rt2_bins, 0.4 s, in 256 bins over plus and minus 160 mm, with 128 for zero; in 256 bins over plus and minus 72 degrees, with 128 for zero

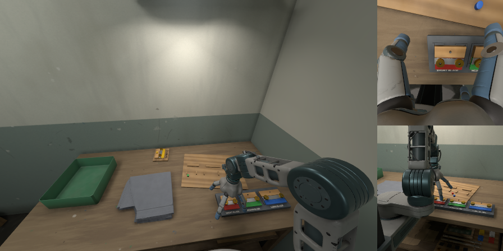R 372 -95 91, 0 0 -100, -70 -71 0, 160, tips 0 -93 157, 114 0 145, 0 92 158, -115 0 146. Base. Camera 29 152 770, 85 -10 -52, -12 -99 0

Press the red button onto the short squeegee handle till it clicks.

0 148 120 127 128 128 128 29 128 139 128 132 128 125 128 119 128 125 128 125 128 128 128
